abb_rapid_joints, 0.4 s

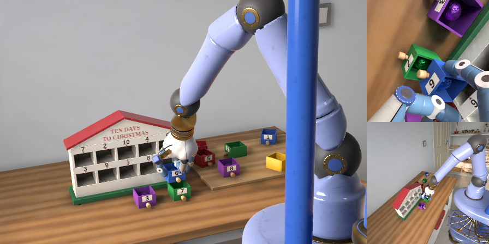R joints -60 21 -26 123 -15 20 50, 454 225 74, 39 0 -92, 92 1 39, 49, tips 0 29 102, 31 15 148, -30 15 149. Torso joints 475. Base. Camera -856 625 683, 90 -29 -32, -32 -95 -5
MoveAbsJ [-59.8,21.2,-25.6,123.2,-14.9,19.6,50.0], vmax, fine, tool0;
g_MoveTo 48.8;
Set_thumb [0.0,28.6,102.0];
Set_index [31.3,14.8,148.5];
Set_middle [-30.2,15.4,148.7];
Set_torso [474.6];
Set_base [0.0,0.0,0.0];

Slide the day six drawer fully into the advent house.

MoveAbsJ [-58.9,21.5,-25.1,122.7,-14.6,19.4,49.3], vmax, fine, tool0;
g_MoveTo 34.4;
Set_thumb [0.0,28.6,101.9];
Set_index [21.5,12.8,146.4];
Set_middle [-20.8,13.8,146.9];
